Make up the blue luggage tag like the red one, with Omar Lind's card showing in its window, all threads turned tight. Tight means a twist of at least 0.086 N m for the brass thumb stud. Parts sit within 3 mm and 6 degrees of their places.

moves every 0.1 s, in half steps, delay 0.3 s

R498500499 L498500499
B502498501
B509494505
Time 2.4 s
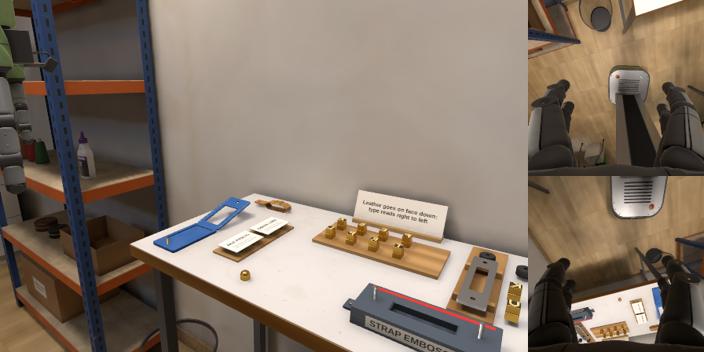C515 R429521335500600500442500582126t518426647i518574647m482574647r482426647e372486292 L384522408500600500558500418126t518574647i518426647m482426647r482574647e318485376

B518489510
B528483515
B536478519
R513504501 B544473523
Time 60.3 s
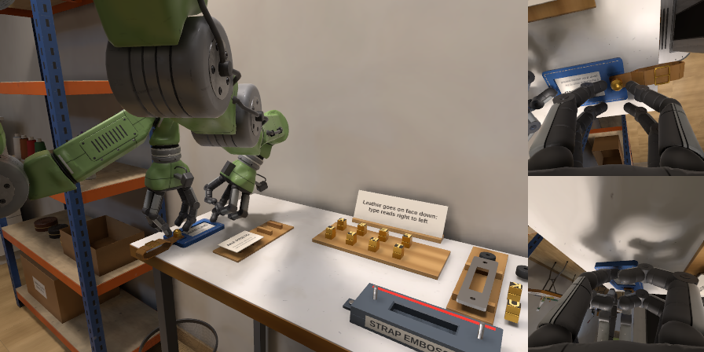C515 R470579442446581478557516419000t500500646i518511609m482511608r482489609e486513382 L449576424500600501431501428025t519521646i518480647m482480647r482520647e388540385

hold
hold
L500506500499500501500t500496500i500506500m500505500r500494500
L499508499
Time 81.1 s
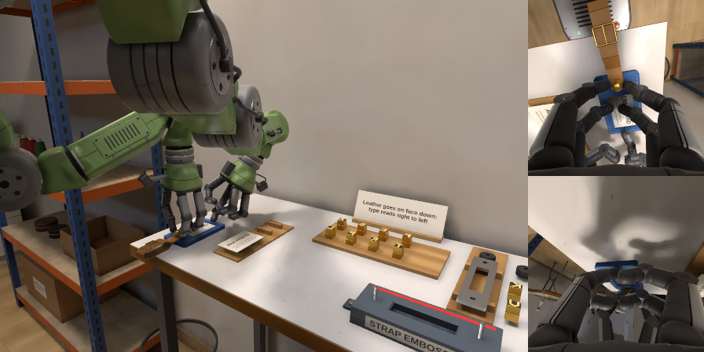C515 R470579442446581478557516419000t501500646i518511609m482511608r482489609e486513382 L456577424500600500434500575021t519519646i518482646m482490643r482511643e392538387

Rt506497504 L496500501500464500500m500497501
L499500501500488500500i500499501m500498501r500502501
L500500500500498500500
Rt506497504 L500500500r500501500
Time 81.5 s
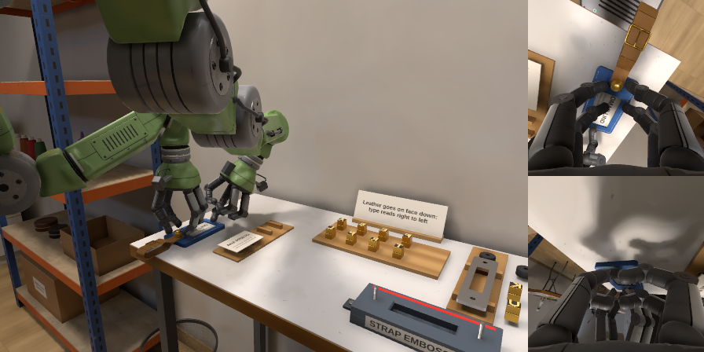C515 R470579442446582478557516419000t501500646i518511609m482511608r482489609e486513382 L453577425499600500402499521024t519520647i518480646m482482646r482518646e392539387

Lt500497500i500503500m500502500r500498500
L499502501t500495500i500506500m500505500r500496500
L497506500499500499500t500495500r500496500
Lt500495500i500506500m500505500r500496500
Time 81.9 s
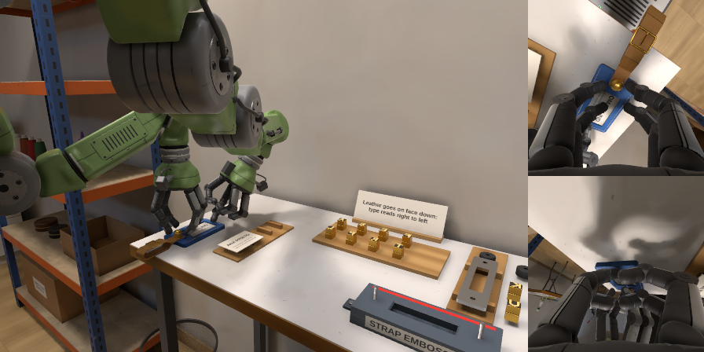C515 R470579442446582478557516419000t500500647i518511609m482511608r482489609e486513382 L453577425500600500401500515025t519520647i518479647m482480647r482520646e392539387

L500504500t500495500i500506500m500505500r500496500
Lt499500500i500501499m500505500r500496500
Li500500499m500505500r500496500
Rt506496504 L500502500t500500499m500505500r500495500
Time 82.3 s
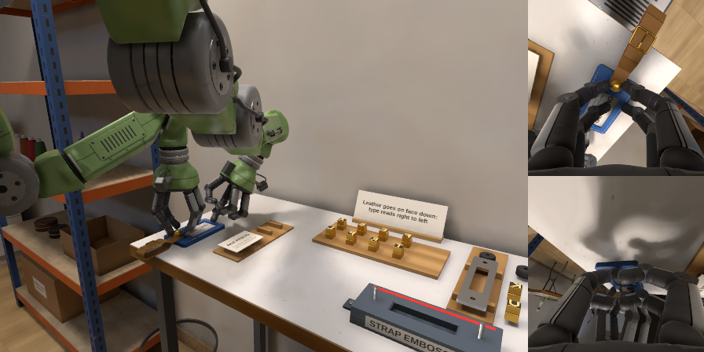C515 R470579442446582478557516419000t500500647i518511609m482511608r482489609e486513383 L453578425500600500401500515015t519515647i518484647m482486647r482515646e391540387

Lm500505500r500495500
Lm500505500r500495500
Lr500495500
Lt500494498i500509497m500508496r500492497
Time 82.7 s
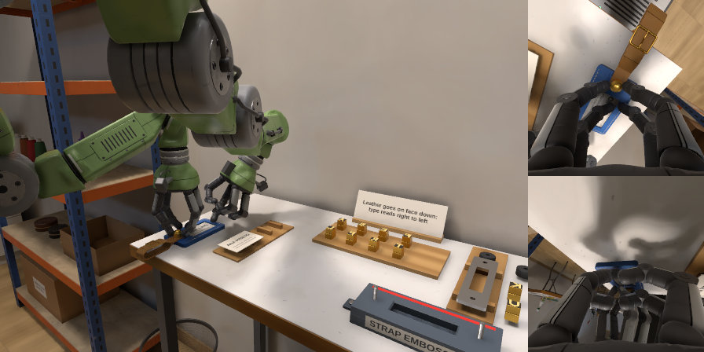C515 R470579442446582478557516419000t500500647i518511609m482511608r482489609e486513383 L453578425500600500401500515016t518516647i518484647m482491647r482511646e391540387

Lt500482492i500526488m500524485r500476486
Lt500472485i500539476m500537472r500464473
Lt500470482i500543471m500539469r500461469
Li500543470m500539469
hold
Rt506495503
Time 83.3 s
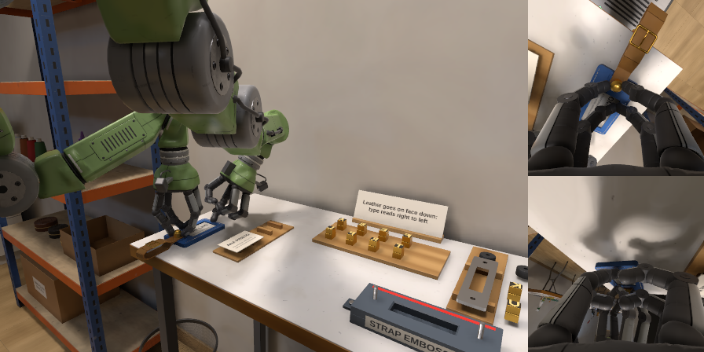C515 R470579442446582478557516419000t500500647i518511609m482511608r482489609e486513383 L453578425500600500401501515013t519514646i518485646m482496645r482505645e391540387

Li500544470
hold
Rt506496504
L500500500500502503500
L503500500500514503500
L506500497501532501500
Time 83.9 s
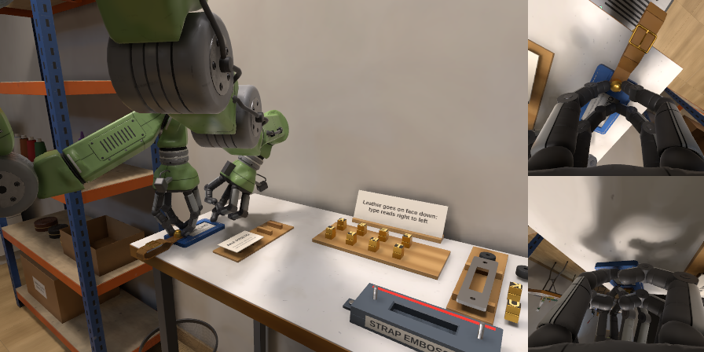C515 R470579442446582478557516419000t500500646i518511609m482511608r482489609e486513382 L453578425501600500401501515012t519513646i518485647m482496645r482505645e391540386

L509500495500560500500
L513500494499584501500
Rt506497504 L513500494501594501500t499474486i500538475m500536474r500465475
L513500494501594501500t498471483i500541471m500539469r500462470
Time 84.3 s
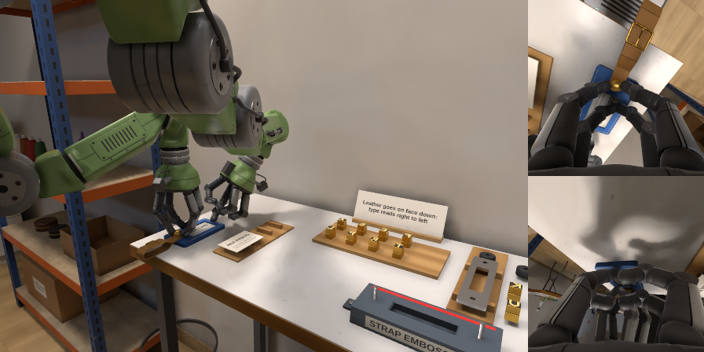C515 R470579442446582478557516419000t500500646i518511609m482511608r482489609e486513382 L453578425501600500403501526011t519513645i518486646m482496645r482505645e391539387

L510500493500574500500t498471483
L506500495500548500500i501542470
L502500496500524500500i501543470
Rt507496504
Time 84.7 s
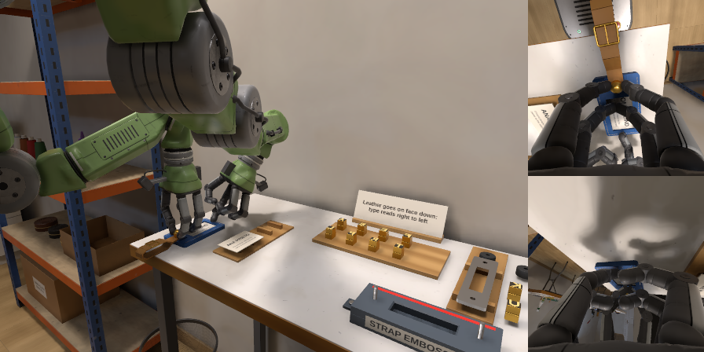C515 R470579442447582478557516419000t500500647i518511609m482511608r482489609e486513383 L456578424500600500438500578011t520513646i518486646m482496645r482505645e392538387

hold
hold
R500518492 Lt499484493i501525488m500522487r500478488
L500498497t501500500i500501500m500501500r500499500
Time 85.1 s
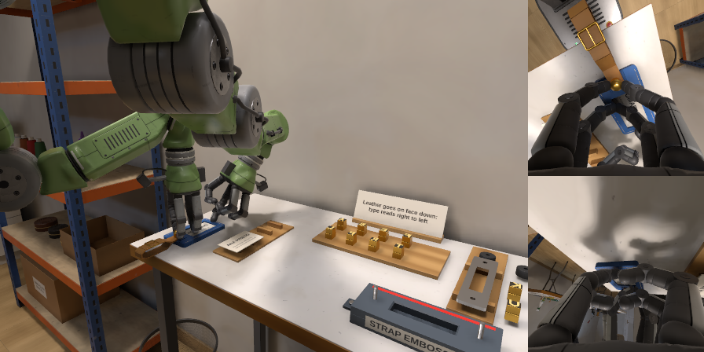C515 R470579442446581478557516419000t500501647i518511609m482511608r482489609e486513383 L456578423501600499456501590012t520513646i518486647m482496645r482505645e392538387

Lt500501500i500499500m500499500r500501500
R502516490 L499496499501502501500t500501500i500498500m500499500r500501500
R503504489 L499486499t499501499i500498499m500499499r500501499
R506490486 L499472493t500502499i500497499m500498499r500502499
R504464486 L490458471t499509500i500492500m500488500r500512500
R499436487 L482448444t499514501i500487500m500480501r500519501
